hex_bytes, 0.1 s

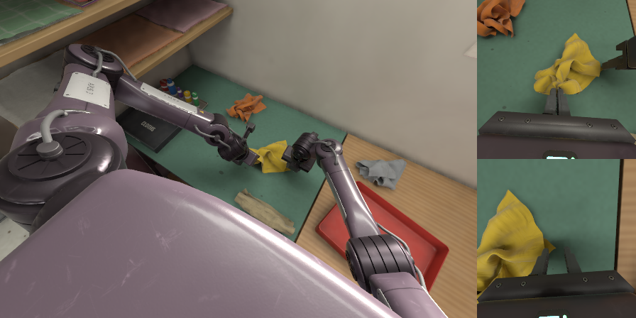R 227 708 374, 6 99 15, 84 3 -54, 30. L 44 654 399, 31 86 39, 78 0 -63, 2. Base. Head 35 59. Camera 749, 0 86 51, 100 0 0

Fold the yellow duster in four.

8027E18708047E8815BA2800800800800800800F8C800800800800800
